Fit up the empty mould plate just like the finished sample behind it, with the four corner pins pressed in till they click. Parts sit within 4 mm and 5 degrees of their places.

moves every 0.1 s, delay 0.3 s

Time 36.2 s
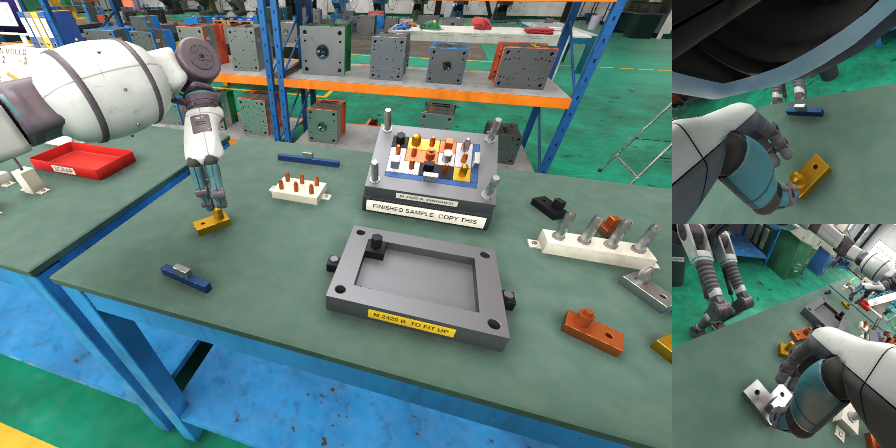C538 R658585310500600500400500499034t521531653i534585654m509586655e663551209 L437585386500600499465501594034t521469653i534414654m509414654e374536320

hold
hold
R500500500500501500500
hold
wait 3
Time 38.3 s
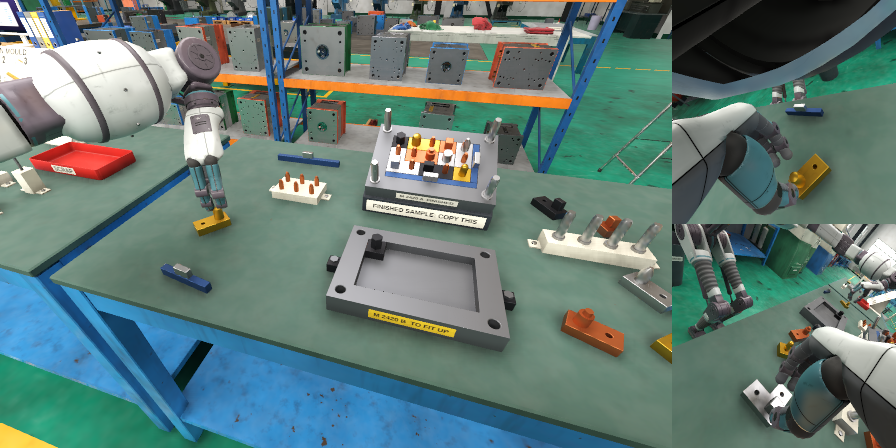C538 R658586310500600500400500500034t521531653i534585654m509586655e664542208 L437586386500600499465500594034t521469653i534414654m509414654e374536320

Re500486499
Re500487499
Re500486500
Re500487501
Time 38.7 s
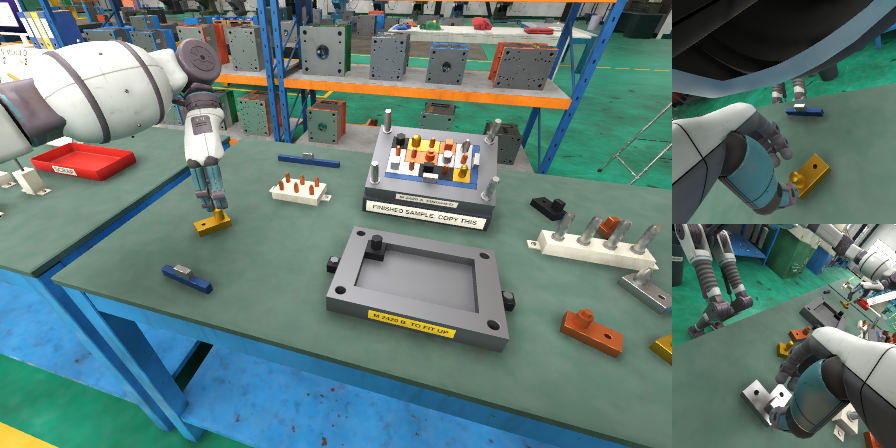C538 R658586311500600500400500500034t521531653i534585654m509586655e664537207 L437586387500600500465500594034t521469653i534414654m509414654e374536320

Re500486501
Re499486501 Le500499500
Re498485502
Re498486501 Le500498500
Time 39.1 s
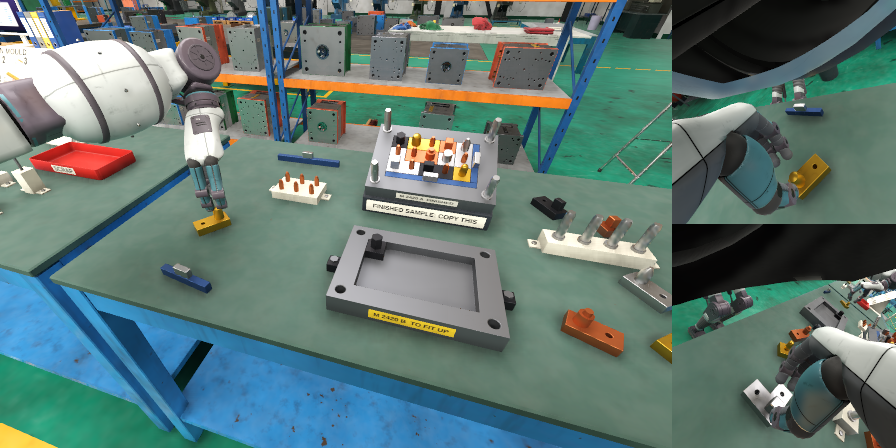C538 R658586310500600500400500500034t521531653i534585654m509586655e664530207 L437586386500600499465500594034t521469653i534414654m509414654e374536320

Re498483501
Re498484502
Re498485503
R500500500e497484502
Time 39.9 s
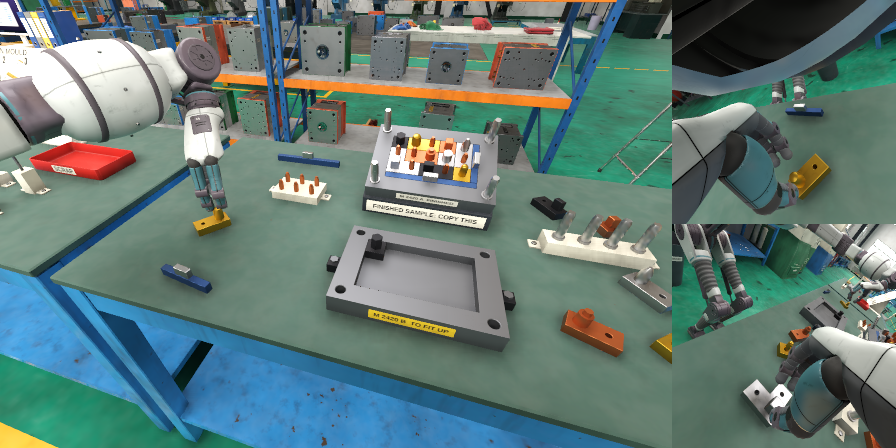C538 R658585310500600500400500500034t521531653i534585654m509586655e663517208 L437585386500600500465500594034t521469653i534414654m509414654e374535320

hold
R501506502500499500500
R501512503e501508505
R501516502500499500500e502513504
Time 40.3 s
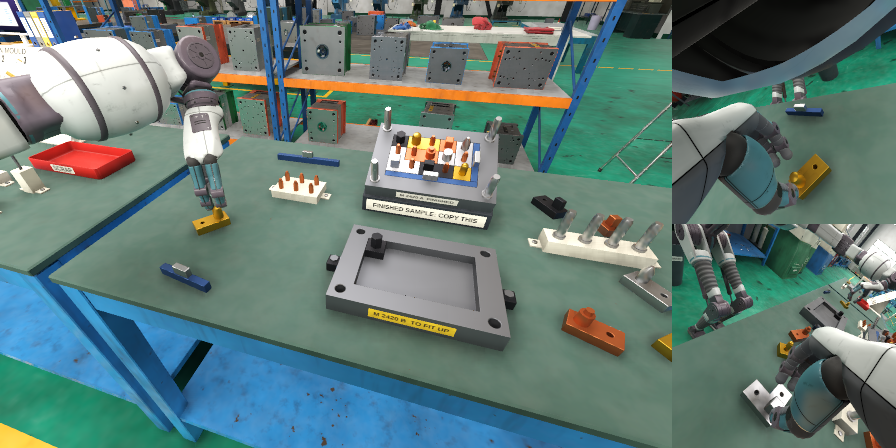C538 R658585310500600500400500500034t521531653i534585654m509586655e662516208 L437585386500600499465500594034t522469653i534414654m509414654e374535320

R501517500t500503500i500499500m500498500e502514499
R501515499t500506500i500496500m500494500e502513499
R500509500t500506500e501508499
R500504501t500505500i500496500m500494500e500503499
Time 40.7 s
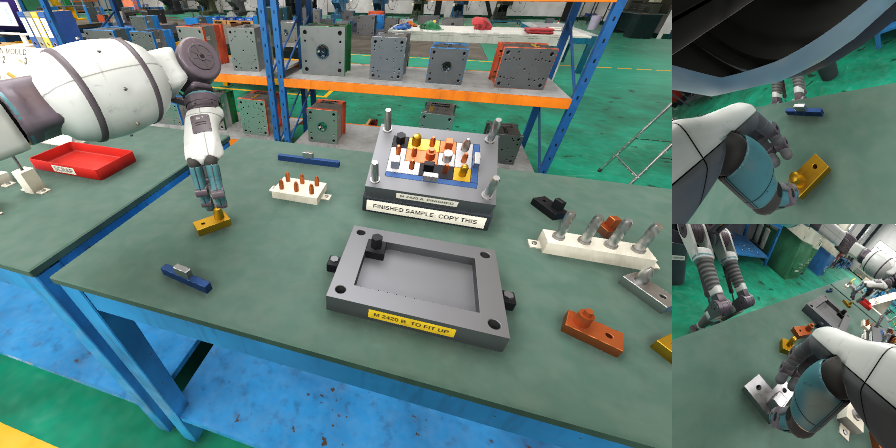C538 R659591311500600500400500499034t521531653i534585654m509586655e663520210 L437586386500600499465500594034t521469653i534414654m509414654e374535320

Rt500504500i500496500m500494500e500501500
Rt500499500i500496500m500494500
Ri500496500m500494500
Ri500496500m500494499
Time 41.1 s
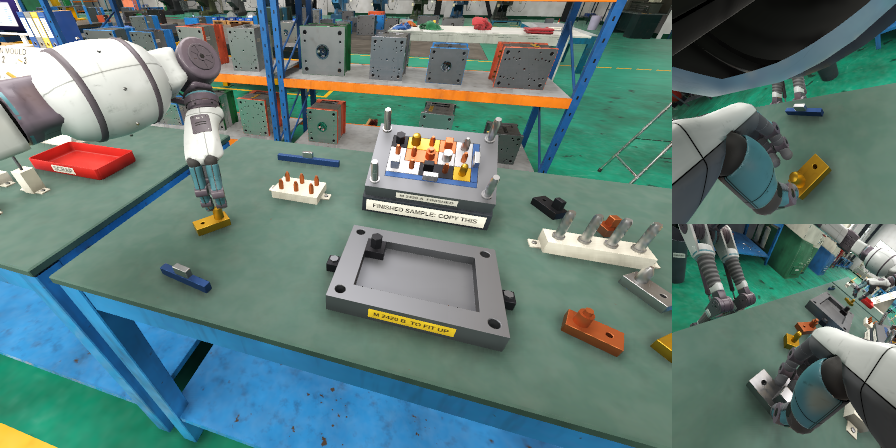C538 R659594311500600500400500499023t522537653i534581654m509579655e663523209 L437585386500600499465500594034t521469653i534414654m509414654e374535320

Ri500496500m500494500
R500500500i500495500m500499500
Rt500506499i500498500m500497499
Rt501517496i499495498m499493496
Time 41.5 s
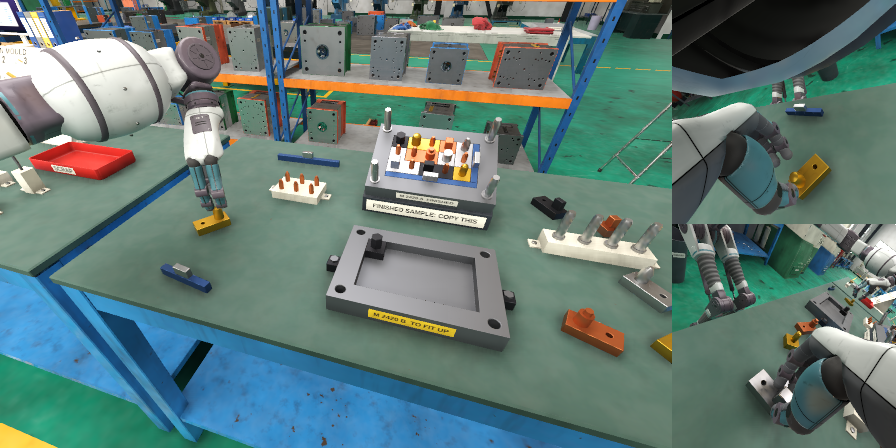C538 R659594311500600500400500499018t522536653i534576655m509572655e663524209 L437585386500600499465500594034t521469653i534414654m509414654e374535320

Rt502526492i498491496m499488494
Rt501520494i498493497m499490495
Rt502521493i498492497m499488494
Rt502523492i498491497m499486493
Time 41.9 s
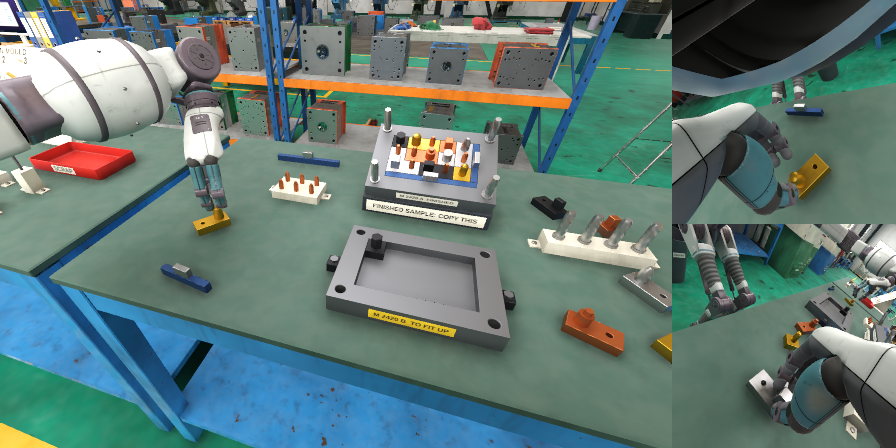C538 R659594311500600500400500499014t522538653i534573654m509571655e663524209 L437585386500600499465500594034t521469653i534414654m509414654e374535320

Rt502526491i498490497m499485493
Rt502527491
R500498500t502524492i499491497
R499490500t501519494i499494498m498488495
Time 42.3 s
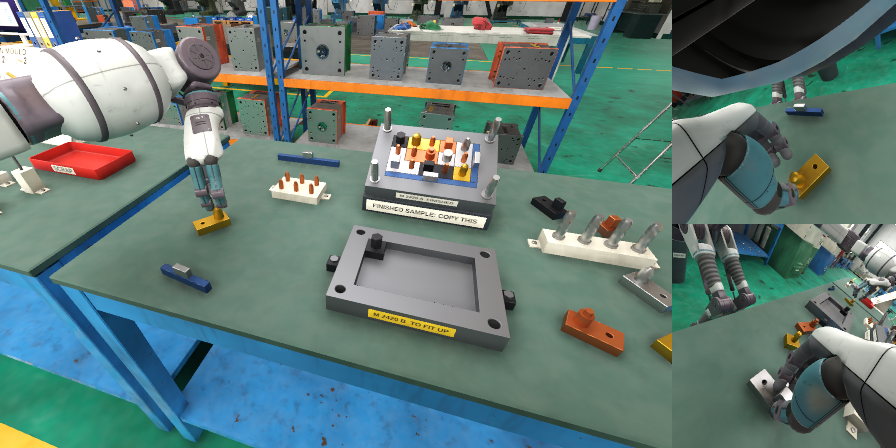C538 R659594311500600500400500499012t522539653i533572654m510571655e663524209 L437585386500600499465500594034t521469653i534414654m509414654e374535320

R497479500500501500500t501520493i499493497m498487494
R491466502500505500500t501522493i498492497m498485493
R483457503500510500500t501524492i498491497m499484492
R471457505500517500500t501525491i498490497m500483491
R461465506500524501500t500525491i498489496m500482491e503504477
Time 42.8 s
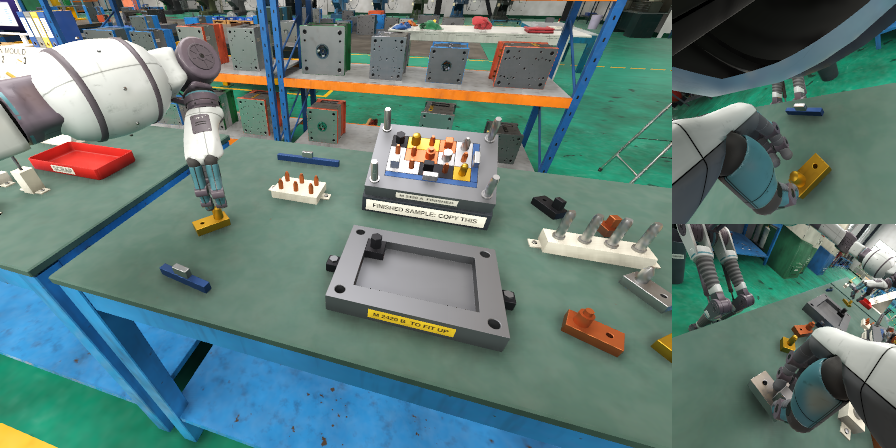C538 R658589311500600500400500500011t523541653i534571654m508572655e663523208 L437585386500600499465500594034t521469653i534414654m509414654e374535320

R455475508500527501500e503508476
R454483508501529501500e502505476 Le500503500
R452489509501530501500e502507479
R451493509501530501500e501507483
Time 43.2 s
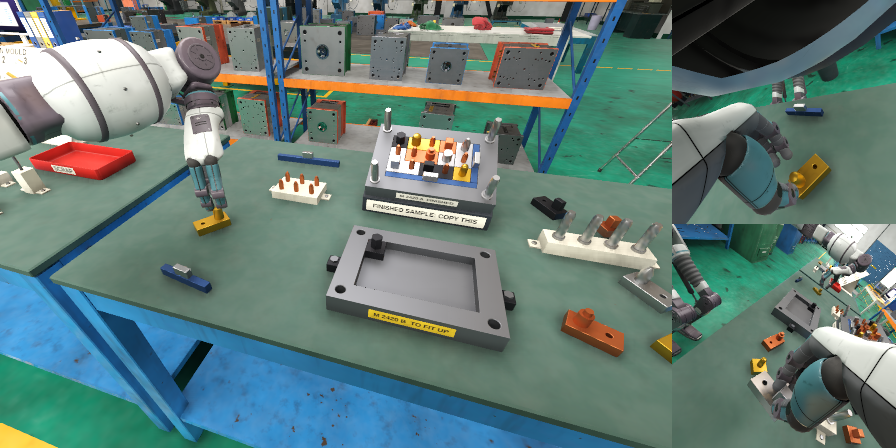C538 R645573314500600499404501529010t523541653i534571654m509572656e664522202 L437586386500600499465501594034t521469653i534414654m509414654e374535320

R451495509502530501500e500501489
R451497509502530501500e500498492
R452497509502528501500e499493501
R454498509501527501500
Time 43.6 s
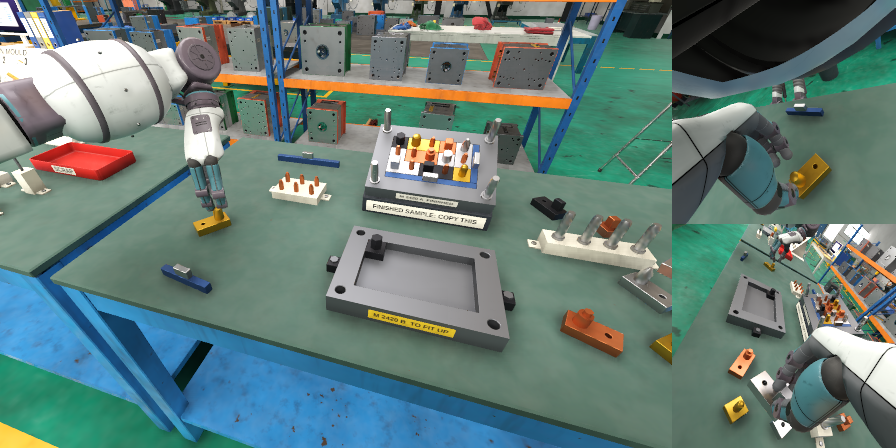C538 R624570318501600499426502567010t523541653i534570654m509572656e665524194 L437586386500600499465500594034t521469653i534414654m509414654e374536320

R455498509501527501500i498491497m498481490e499494516
R455499508502527501500e498499524
R454499508501527500500e498504535
R453498509501528500500e495499545
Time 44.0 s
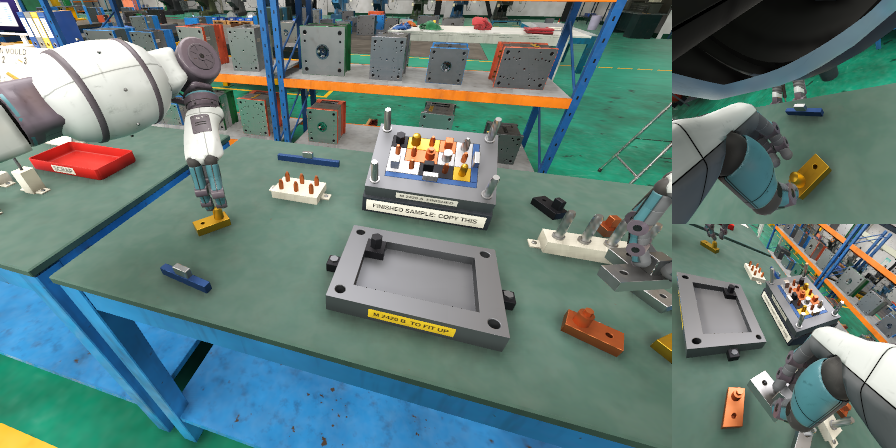C538 R604569322500600499460501592010t523541653i534570654m509572656e664521195 L437585386500600499465500594034t521469653i534414654m509414654e374536320

R452498510501529500500e489488555
R451498510501529500500e483479562
R450497511501529499500t498525491e475474571
R450498510500530499500e467475577
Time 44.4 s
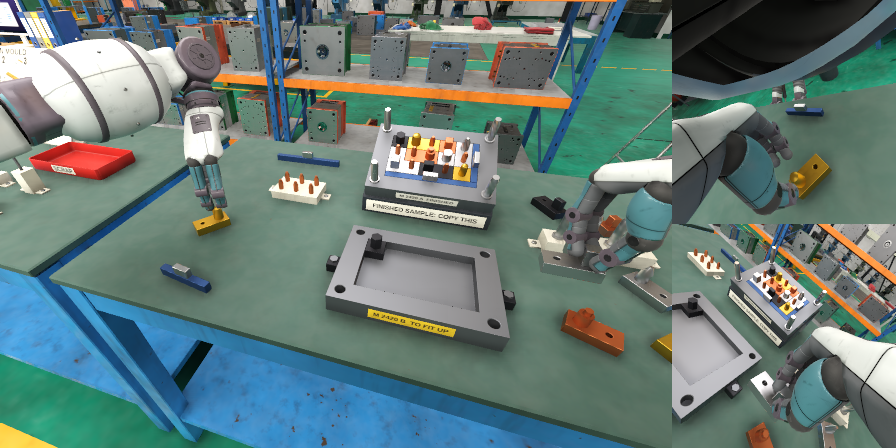C538 R584569325499600499500501600010t523541653i534570654m509572656e663521210 L437585386500600499465500594034t521469653i534414654m509414654e374536320

R450499510500530499500e458475579
R450499510500530499500e450476578
R450498510500529499500e444473572
R451498509499529499500e438473566
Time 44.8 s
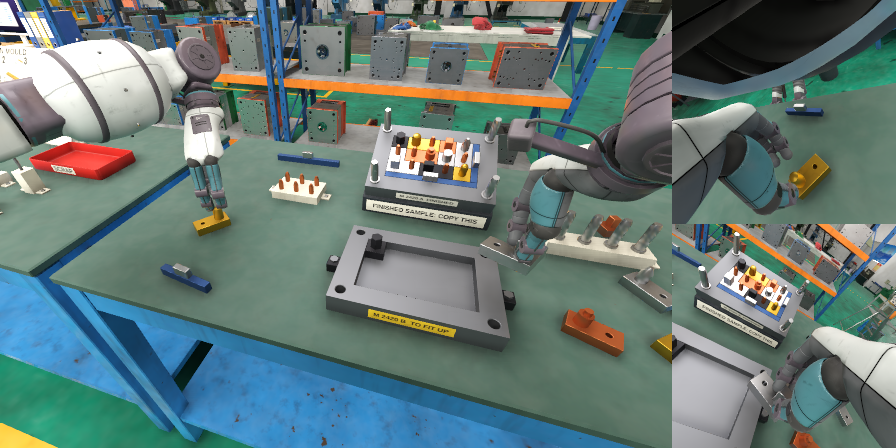C538 R564569329499600500543501590010t523541653i534570654m509572656e653512238 L437586386500600499465500594034t521469653i534414654m509414654e374536320

R451498509499529499500e434471558
R451498510500529499500e429467550
R450498510499529499500e425462541
R450498509499529499500e424470536
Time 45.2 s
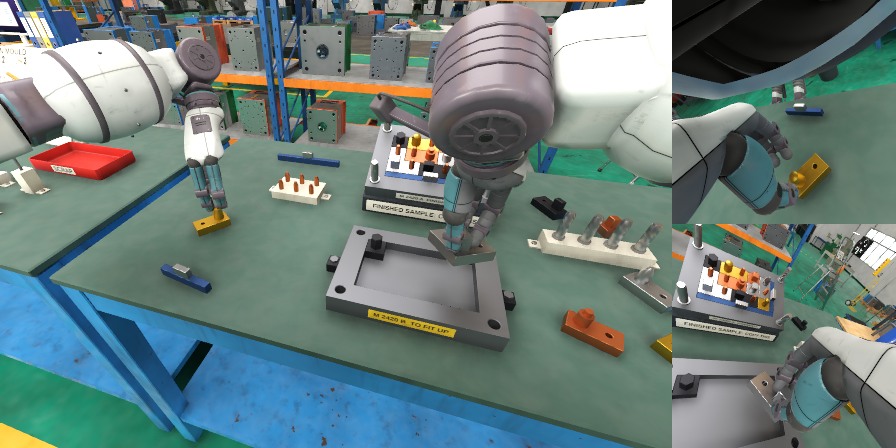C538 R543569333498600500578501563010t523541653i534570654m509572656e631501268 L437586386500600499465500594034t522469653i534414654m509414654e374536320

R455505508500527499500e431478528
R466519507500521499500e447491522
R480527504500513500500e467507518
R492525501e486513512
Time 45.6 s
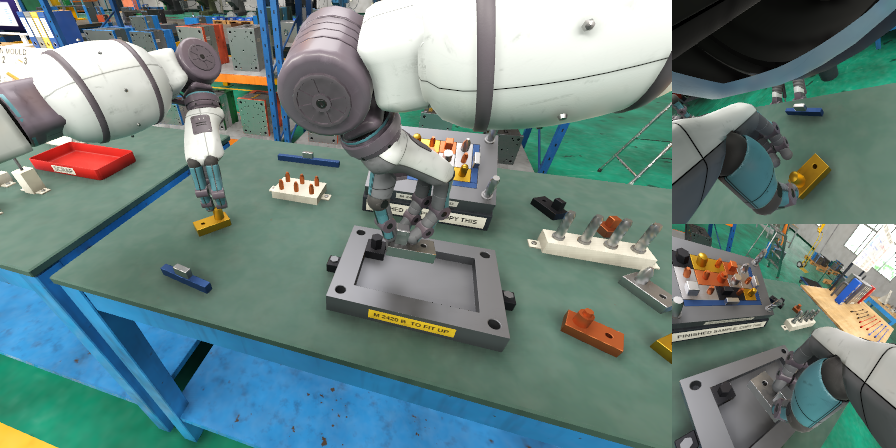C538 R522570337499600500597501524010t523541653i534570654m509572656e601488287 L437586386500600499465500594034t522469653i534414654m509414654e374536320

R499516500500501500500e495509506
R501506500e499504502
Re501501500
hold
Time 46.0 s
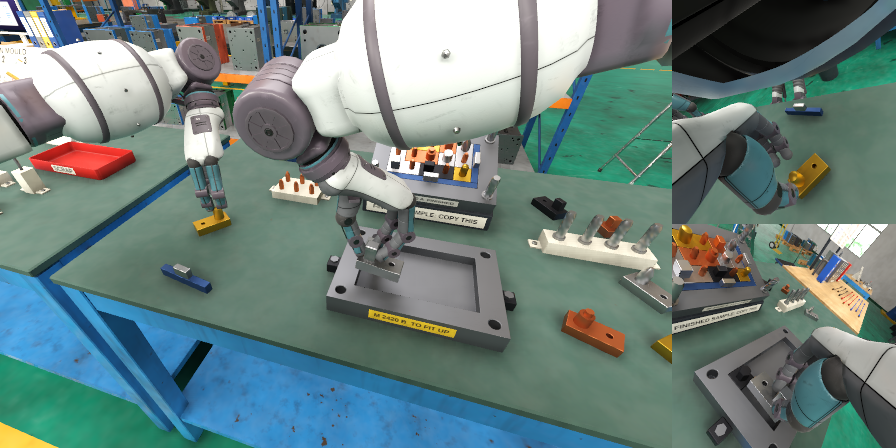C538 R514580339500600500600500508010t523541653i534570654m509572656e585489295 L437586386500600499465501594034t521469653i534414654m509414654e374536320

hold
R500501498502498498500t497525491i498492497m498480489
R500503496503495495500
R499504495504494494500
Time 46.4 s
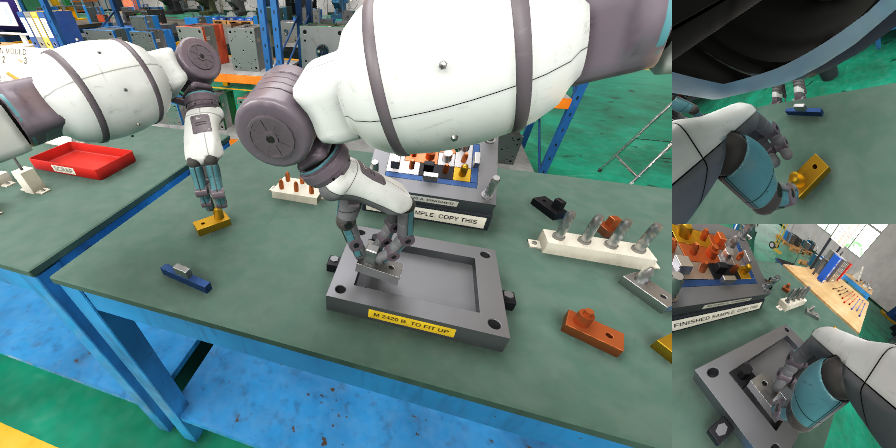C538 R514581339500600500600500508010t523541653i534570654m509572656e585490295 L437586386500600499465500594034t522469653i534414654m509414654e374536320

R499504496504495495500
R499507498503497497500m502479488
R500508499
R500509500e495504503
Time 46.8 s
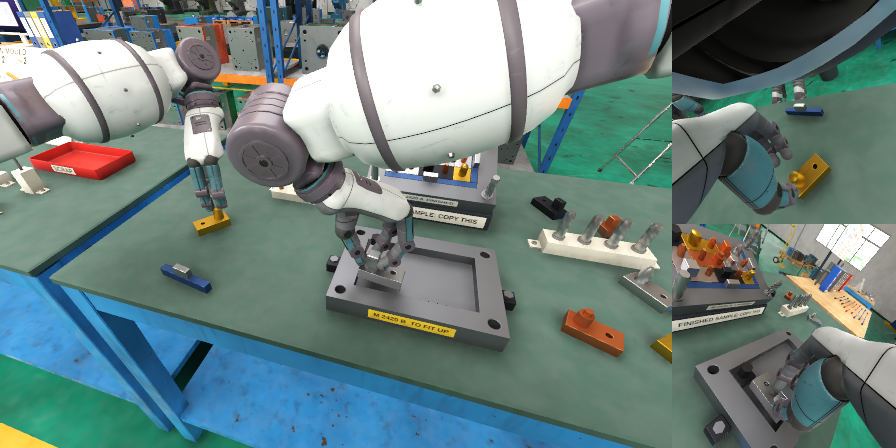C538 R515584338506600505599493514008t521542653i534569653m505572656e583489296 L437586386500600499465500594034t521469653i534414654m509414654e374536320

R500508500i498495498m498480490e496502502
R499504501
R498500503
R497498504
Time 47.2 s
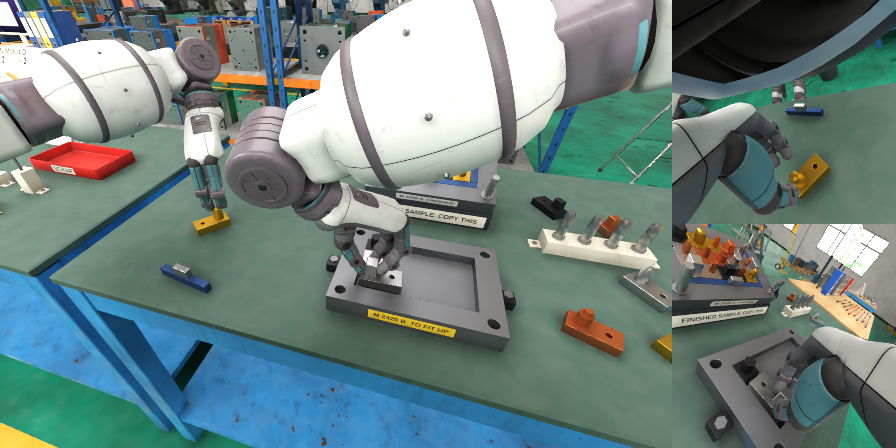C538 R514588337507600507598492516009t521541653i534568653m511573656e581490297 L437586386500600499465500594034t521469653i534414654m509414654e374536320

R497499504
R498500502
R499501500
hold
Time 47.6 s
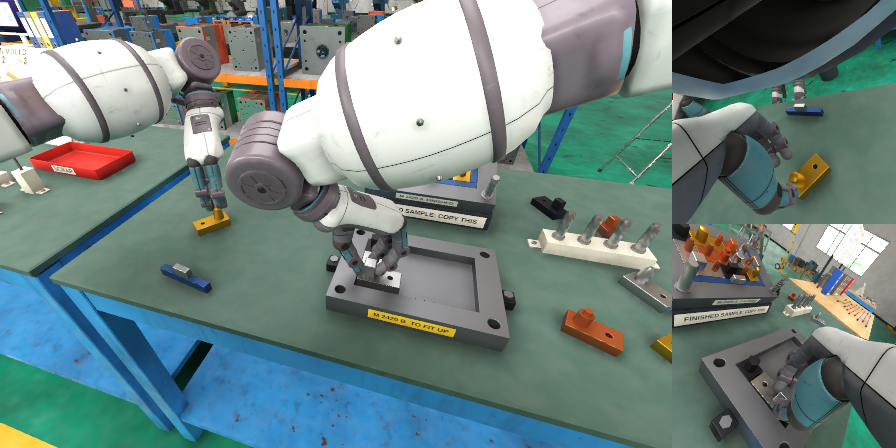C538 R514589339508600506598491516009t521541653i533568653m510573656e580491298 L437586386500600499465500594034t521469653i534414654m509414654e374536320

R500500500500500500500
hold
hold
R500500500t500513496i499498499m499489495 L499506499
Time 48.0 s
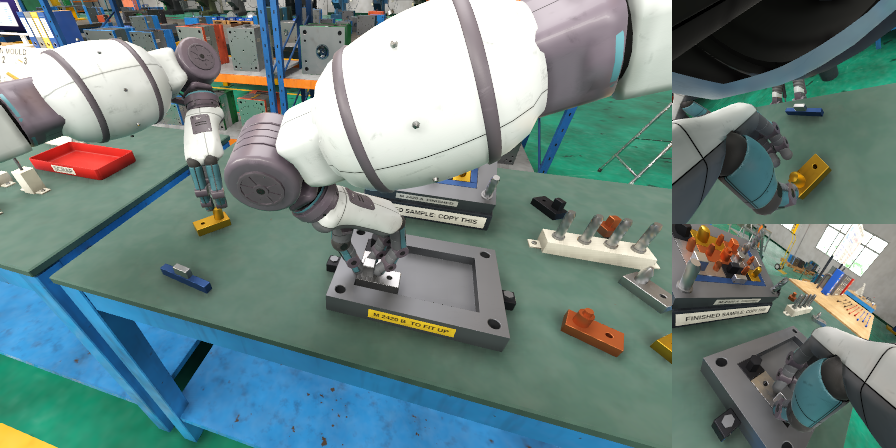C538 R514589339508599506598491516009t521541653i533568653m510573656e579492298 L437586386500600499465500594034t521469653i534414654m509414654e374536320

Rt500501500i500501500m500499500 L498512497500501500500t500499500i500501500m500501500
R500499500t500499500m500501500 L498516498t500495500i500504500m501505500
L499517500
Rt500500499i500501500m500500499 L500515500t500496500i500504500m500505500
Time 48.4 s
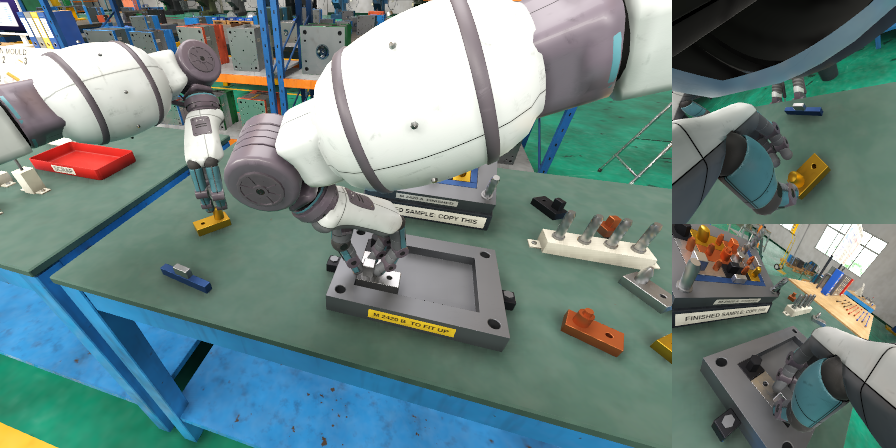C538 R514589339508599506598491515010t521540653i533568653m510573656e579492298 L436587386500600499465500594034t522469653i534414654m509414654e374536320

Rt500500499m500500499 L501511500t500496500i500504500m500505500
R500498499t500496499i500506500m500505499 Li500504500m500505500
R500496499t500492500i500512500m499510498 L500501500t500496500i500505500m500505500
R500489500t500492501i500514501 Lt500496500i500505500m500505500
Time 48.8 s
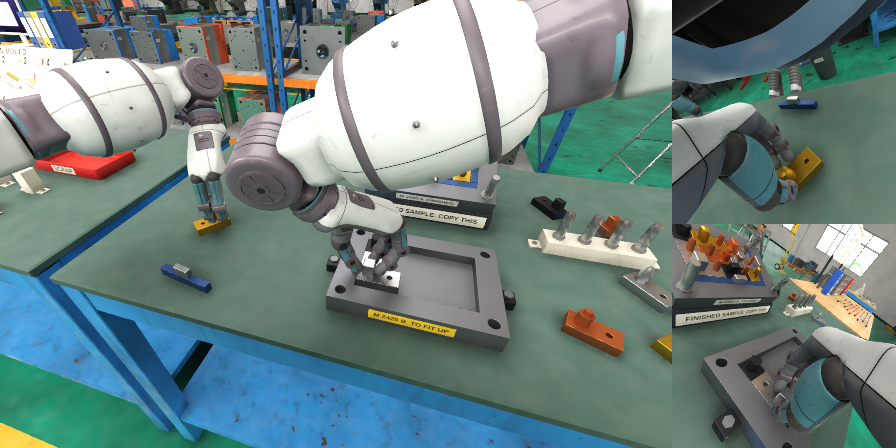C538 R514589339508599506598491516014t521538653i534570653m510575656e579492298 L436594386500600499466501594025t522465653i534419654m509420654e374539320

R500481500t500496501i500509501m499504500 Lt500496500i500505500m500505500
R503469499500499500500t500501501i500502501e506481489 Lt500501500i500505500m500505500
R507460498500497500500m500498500e512475484 L500500499i500505500m500501500
R517457495499493501500t500502500e524474477 Li500505500
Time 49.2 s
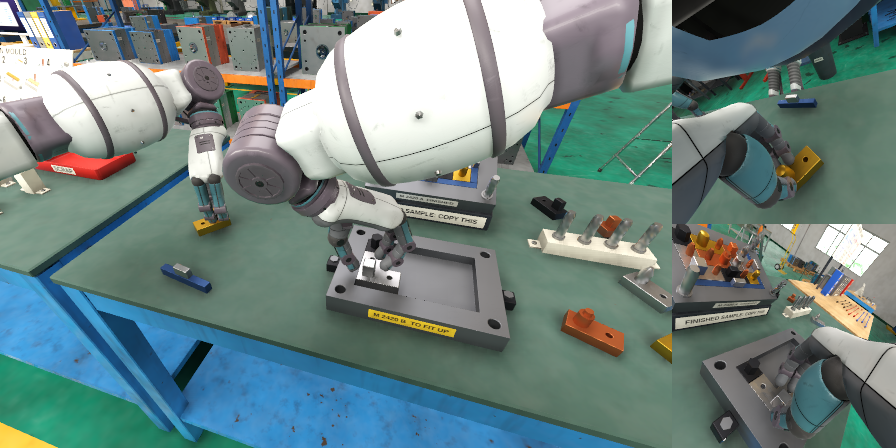C538 R514586339508599506598491516032t521531653i534583654m509585654e580491297 L436595386500600499466500594015t522461653i534425655m509426655e374540320

R526460491499489501500m500499500 Li500506500
R535467488499486501500 Lt500493499i499502499m500504499
R541473487499484501500 Lt501482495i498506497m499509496
R545480486499482501500e557493457 Lt502477493i497508496m499511495
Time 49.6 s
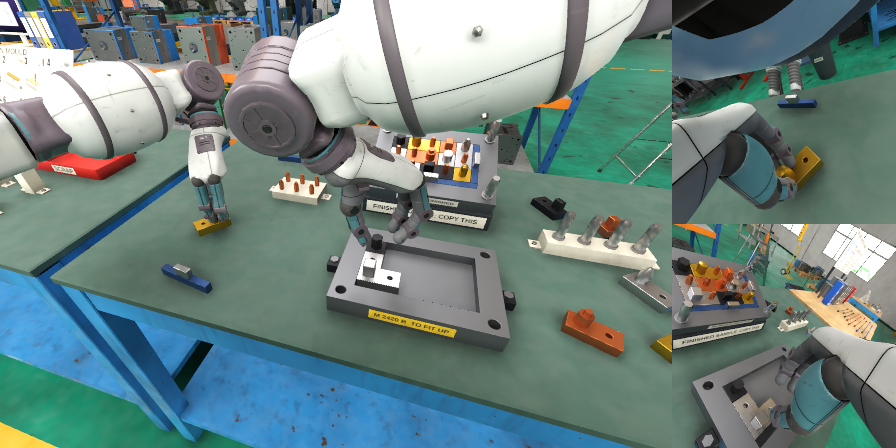C538 R519569338507600506597492523030t521533654i534583655m509583654e586481291 L436595386500600499466501594014t522463653i534430655m509427655e374540320

R547486485499481500500e559498453 Lt502479493
R548490484499481500500e560506450 Lt502479493i498510496m499511495
R549493484499481501500e560514446 L500498500t502479493
R549496484499481501500e559519441 L501489500500499500500t502478493
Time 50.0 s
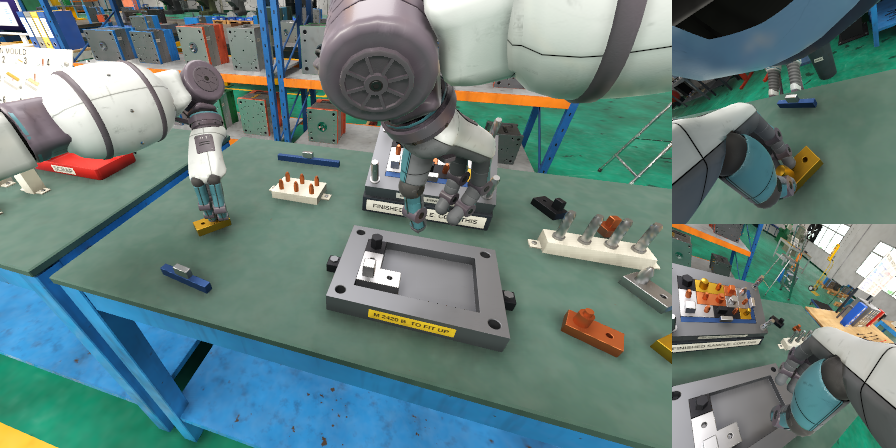C538 R536559332504600506588494547029t521533653i534583655m509583655e608476274 L436595386500600499466501594009t522460653i533430654m509429654e374540319

R549498484498480500500e555524438 L502478499i498511496m499512495e500490499
R549500483498480500500e551530436 L506466497500496500500t502476492e499486500
R549500483499481501500e547535433 L512457495500492501500t502475491i497512495m499513494e498485500
R548500484499481501500e542544434 L522457492500486501500t503472490i497514495m499515493e498486498
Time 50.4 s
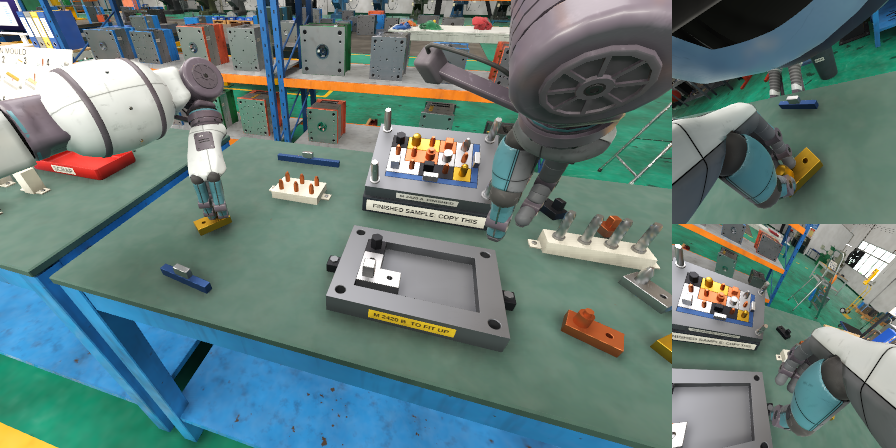C538 R557556325501600505571495571029t521533653i534583655m509583655e634481251 L436592386500600499465501594009t522459653i534431654m509429654e374539319

R547500484499481500500e537556439 L530461490500480500500e495488496
R548501485499481500500e531562442 L536469488500475500500t503473490e491491495
R548501485498481500500e523559443 L540476486499472499500e491493493
R547502485498481500500e514547446 L542483484499471499500e489495491
